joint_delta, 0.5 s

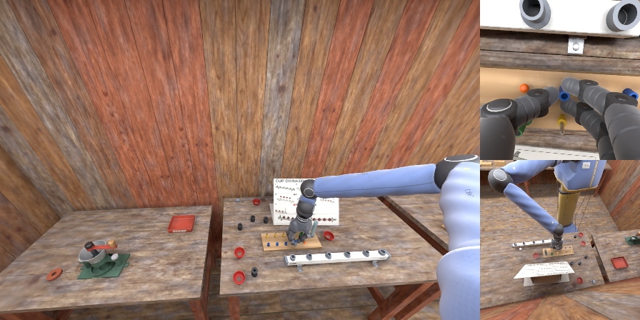R joints 89 63 -121 109 -61 -11 54, 612 -461 53, 0 0 -100, 18 98 0, 1, tips 0 -12 177, 15 11 178, -15 11 178. Torso joints 896. Base. Camera 145 -30 887, 85 -20 -50, -23 -97 0

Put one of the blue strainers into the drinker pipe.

R551590499613441483520499t500501500i500499500m500499500 T499
